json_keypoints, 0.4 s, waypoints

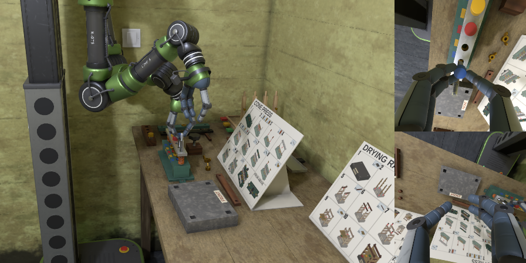R 337 -405 333, 0 0 -100, -43 90 0, 29, tips 0 -24 146, 12 23 146, -12 23 146. L 352 -147 171, -3 -1 -100, 99 16 -3, 13, tips 0 17 144, 12 -15 146, -12 -10 147. Base. Camera 55 -1466 700, 25 90 -36, 97 -25 5
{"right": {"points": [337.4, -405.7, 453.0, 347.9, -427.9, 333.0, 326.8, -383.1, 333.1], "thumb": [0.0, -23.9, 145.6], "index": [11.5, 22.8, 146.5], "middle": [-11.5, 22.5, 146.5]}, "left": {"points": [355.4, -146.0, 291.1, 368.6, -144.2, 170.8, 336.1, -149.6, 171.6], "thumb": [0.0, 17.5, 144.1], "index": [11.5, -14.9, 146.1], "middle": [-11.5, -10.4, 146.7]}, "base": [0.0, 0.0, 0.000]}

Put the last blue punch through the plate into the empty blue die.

{"right": {"points": [337.1, -405.6, 453.0, 347.8, -427.9, 333.0, 326.7, -383.0, 333.1], "thumb": [0.0, -23.4, 145.4], "index": [11.5, 22.3, 146.1], "middle": [-11.5, 21.9, 145.9]}, "left": {"points": [355.5, -144.3, 288.5, 361.8, -142.4, 168.3, 342.1, -145.7, 168.9], "thumb": [0.0, 4.1, 138.3], "index": [11.5, -1.0, 141.0], "middle": [-11.5, -0.4, 141.9]}, "base": [0.1, 0.0, 0.000]}
